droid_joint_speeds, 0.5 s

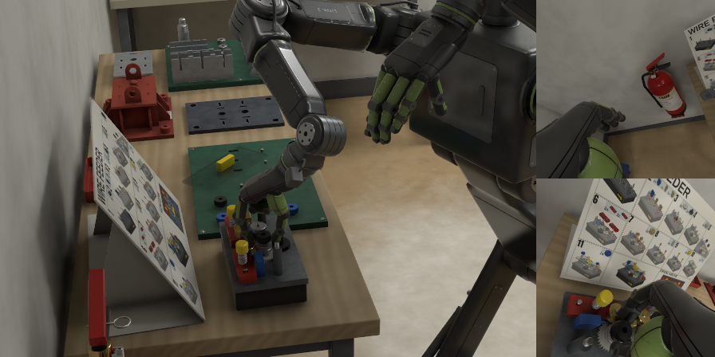R joints 107 14 -117 105 -104 91 -41, 468 -81 968, -1 0 -100, 66 -75 -1, 30, tips 15 24 124, 23 69 125, 7 69 125, -10 40 66, -22 39 59. L joints 128 54 -80 113 95 -100 60, 403 212 1278, 0 0 -100, -100 0 0, 96, tips 15 12 123, 21 -106 124, 4 -106 125, -13 -107 122, -28 -104 102. Torso joints 448. Base. Camera 1109 1028 1766, -45 -76 -47, -85 53 -4

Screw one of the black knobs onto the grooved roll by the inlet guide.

[0.18, 0.62, -0.26, 0.46, -0.72, -1.28, -1.67, 0.69, 0.000, 0.000, 0.000, 0.000, 0.000, 0.000, 0.000, 0.000, 0.000, 0.000, 0.000, 0.000, 0.000, 0.000, 0.000, 0.00, 0.00, 0.00, -0.01, 0.00, 0.00, -0.01, 0.00, 0.000, 0.000, 0.000, 0.000, 0.000, 0.000, 0.000, 0.000, 0.000, 0.000, 0.000, 0.000, 0.000, 0.000, 0.000, -0.002, 0.000, 0.000, 0.000]
